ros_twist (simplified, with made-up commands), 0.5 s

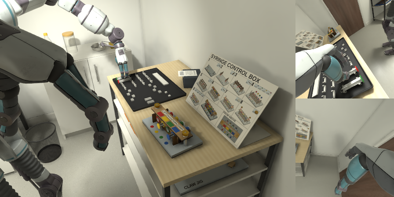R 591 -364 534, 0 0 -100, 100 0 0, 119, tips 21 -14 152, 30 130 154, 6 130 155. L 370 703 69, 1 0 -100, -52 85 -1, 23, tips 22 -36 153, 34 -79 155, 10 -80 155. Base. Camera 770 -581 729, -16 82 -54, 99 15 -7

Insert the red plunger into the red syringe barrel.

right_twist: {linear: {x: 0.000, y: 0.000, z: 0.000}, angular: {x: 0.00, y: 0.00, z: 0.00}}
right_gripper: {position: 0.119}
right_thumb: {thumb_x: 0.000, thumb_y: 0.000, thumb_z: 0.000}
right_index: {index_x: 0.000, index_y: 0.000, index_z: 0.000}
right_middle: {middle_x: 0.000, middle_y: 0.000, middle_z: 0.000}
left_twist: {linear: {x: 0.001, y: 0.001, z: -0.065}, angular: {x: 0.00, y: 0.00, z: 0.00}}
left_gripper: {position: 0.023}
left_thumb: {thumb_x: 0.000, thumb_y: 0.000, thumb_z: 0.000}
left_index: {index_x: 0.000, index_y: 0.000, index_z: 0.000}
left_middle: {middle_x: 0.000, middle_y: 0.000, middle_z: 0.000}
cmd_vel: {linear: {x: 0.000, y: 0.000}, angular: {z: 0.000}}
